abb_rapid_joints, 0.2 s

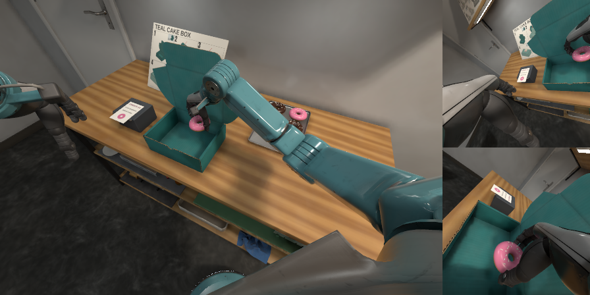R joints 54 17 -33 92 27 -85 19, 608 -128 123, 0 0 -100, 96 28 0, 63, tips 15 5 125, 21 83 126, 4 82 125. L joints 108 45 -83 121 66 -89 75, 500 158 273, 0 0 -100, -100 0 0, 96, tips 15 12 123, 21 -106 124, 4 -106 125. Torso joints 268. Base. Camera 155 -28 537, 59 -24 -77, -37 -93 0
T_ROB_R: MoveAbsJ [54.5,16.7,-33.2,91.8,27.2,-85.5,18.8], vmax, fine, tool0;
T_ROB_R: g_MoveTo 63.0;
T_ROB_R: Set_thumb [15.2,4.5,125.3];
T_ROB_R: Set_index [21.3,83.2,125.5];
T_ROB_R: Set_middle [4.3,81.7,125.2];
T_ROB_L: MoveAbsJ [107.5,45.2,-82.8,121.0,66.0,-88.8,74.8], vmax, fine, tool0;
T_ROB_L: g_MoveTo 96.0;
T_ROB_L: Set_thumb [15.2,12.0,123.1];
T_ROB_L: Set_index [21.2,-105.7,124.2];
T_ROB_L: Set_middle [4.1,-106.2,125.3];
Set_torso [267.7];
Set_base [0.0,0.0,0.0];

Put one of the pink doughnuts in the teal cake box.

T_ROB_R: MoveAbsJ [53.2,16.9,-33.4,90.1,26.7,-82.7,18.1], vmax, fine, tool0;
T_ROB_R: g_MoveTo 48.1;
T_ROB_R: Set_thumb [15.3,11.0,125.6];
T_ROB_R: Set_index [21.3,78.9,125.4];
T_ROB_R: Set_middle [4.2,79.7,124.9];
